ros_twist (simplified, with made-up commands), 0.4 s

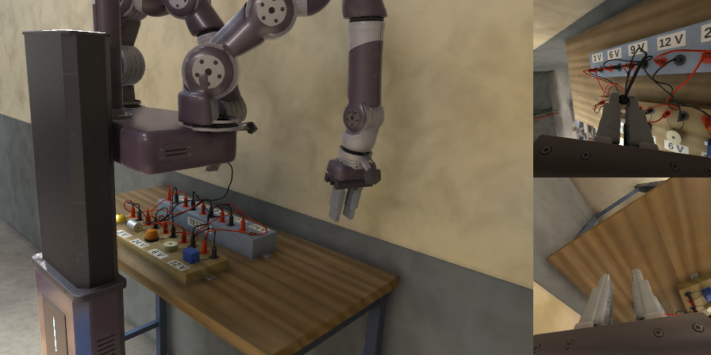R 289 -368 1036, 7 18 -98, -95 33 0, 27. L 262 53 1071, 27 62 -74, -23 -70 -67, 11. Base. Camera -508 -902 1348, 70 67 -25, 70 -71 5

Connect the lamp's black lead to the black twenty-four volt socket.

right_twist: {linear: {x: 0.000, y: 0.000, z: 0.000}, angular: {x: 0.00, y: 0.00, z: 0.00}}
right_gripper: {position: 0.027}
left_twist: {linear: {x: 0.006, y: -0.092, z: -0.026}, angular: {x: -0.20, y: -0.49, z: 0.49}}
left_gripper: {position: 0.000}
cmd_vel: {linear: {x: 0.000, y: 0.000}, angular: {z: 0.000}}
